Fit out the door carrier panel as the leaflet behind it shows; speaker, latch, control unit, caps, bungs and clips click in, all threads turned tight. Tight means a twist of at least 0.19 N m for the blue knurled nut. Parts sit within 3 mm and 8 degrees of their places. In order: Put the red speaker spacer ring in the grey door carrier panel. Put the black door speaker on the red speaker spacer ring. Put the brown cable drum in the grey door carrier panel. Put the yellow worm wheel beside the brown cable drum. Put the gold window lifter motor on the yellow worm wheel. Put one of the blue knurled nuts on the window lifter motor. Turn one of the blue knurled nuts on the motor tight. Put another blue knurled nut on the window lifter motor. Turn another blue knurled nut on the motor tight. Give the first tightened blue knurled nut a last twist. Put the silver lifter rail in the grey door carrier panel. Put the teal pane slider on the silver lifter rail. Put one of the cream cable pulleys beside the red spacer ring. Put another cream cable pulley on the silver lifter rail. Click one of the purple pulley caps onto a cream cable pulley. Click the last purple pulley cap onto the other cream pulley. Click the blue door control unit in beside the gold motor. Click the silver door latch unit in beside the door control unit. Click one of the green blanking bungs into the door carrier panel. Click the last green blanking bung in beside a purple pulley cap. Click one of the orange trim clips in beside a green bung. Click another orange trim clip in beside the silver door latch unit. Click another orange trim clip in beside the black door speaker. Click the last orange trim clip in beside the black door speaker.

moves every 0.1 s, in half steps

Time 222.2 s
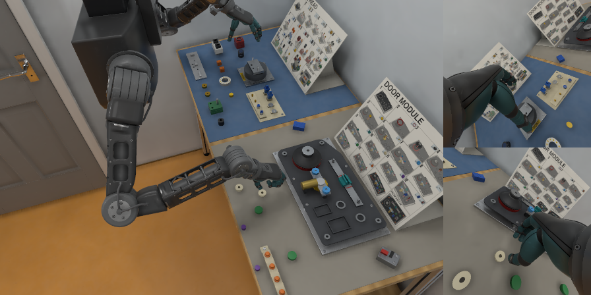C550 R517758421500600501596500528040t515519624i524575626m506575625r490540566e410714380 L505710568500600499400500509096t515512623i521394624m504394625r487393622e419713612

R476554507
R494532500
hold
R500502500
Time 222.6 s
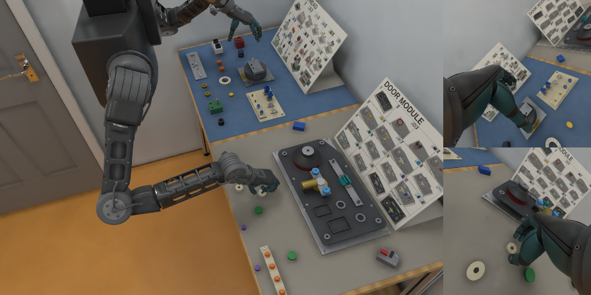C550 R514766422500600501596500528040t515519624i524574626m506574626r490540566e407714381 L505710568500600499400500509096t515512623i521394624m504394625r487393622e419713612

hold
hold
R500508500
R500516500t500504501i500494500m500494500
R500522500
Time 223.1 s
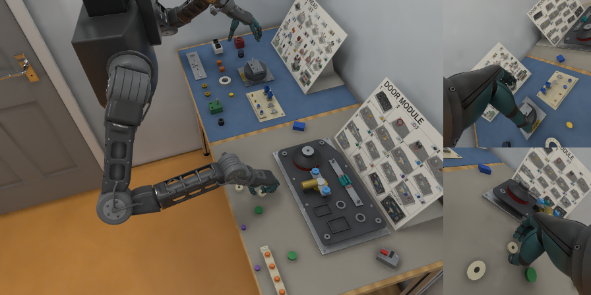C550 R514767422500600501596500528039t515520624i524573626m506573626r490540566e406715382 L505710568500600499400500509096t515512623i521394624m504394625r487393622e419713612

R500520500t500505501i500494500m500494500
R500512500t500505500i500494500m500494500
Rt500506500i500494500m500494500
Rt500506500i500493500m500494500
